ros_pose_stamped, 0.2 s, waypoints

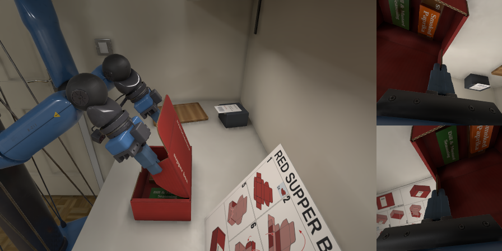R 541 -143 179, 54 0 -84, 9 99 5, 2. L 527 55 178, 54 8 -84, -23 97 -6, 2. Base. Camera 657 -509 518, -9 86 -51, 100 10 -1
right_pose: {position: {x: 0.5407, y: -0.1432, z: 0.1787}, orientation: {x: 0.051, y: 0.958, z: 0.013, w: 0.284}}
right_gripper: {position: 0.0017}
left_pose: {position: {x: 0.5272, y: 0.0546, z: 0.1782}, orientation: {x: -0.121, y: 0.951, z: 0.007, w: 0.284}}
left_gripper: {position: 0.0017}
base: {forward: 0.0000, left: 0.0000, turn_left: 0.000}

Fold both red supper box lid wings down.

right_pose: {position: {x: 0.5202, y: -0.1464, z: 0.1609}, orientation: {x: 0.052, y: 0.924, z: 0.028, w: 0.377}}
right_gripper: {position: 0.0004}
left_pose: {position: {x: 0.5064, y: 0.0533, z: 0.1603}, orientation: {x: -0.122, y: 0.916, z: 0.006, w: 0.383}}
left_gripper: {position: 0.0000}
base: {forward: -0.0001, left: 0.0001, turn_left: 0.000}
